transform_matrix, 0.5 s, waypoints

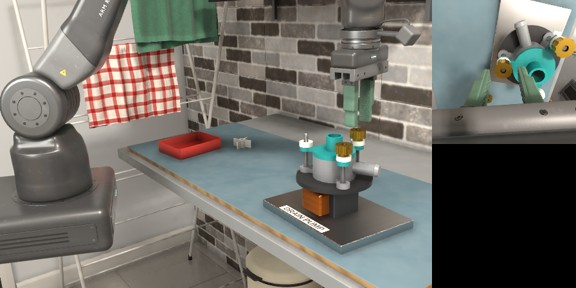R 623 -172 190, 0 0 -100, -82 -57 0, 37. Camera 257 -953 408, 13 95 -29, 99 -16 -6
matrix: 0.572 -0.820 -0.001 0.623 -0.820 -0.572 0.005 -0.172 -0.004 -0.002 -1.000 0.190; gripper: 0.037

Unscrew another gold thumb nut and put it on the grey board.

matrix: 0.573 -0.820 0.000 0.623 -0.820 -0.573 0.004 -0.171 -0.004 -0.002 -1.000 0.164
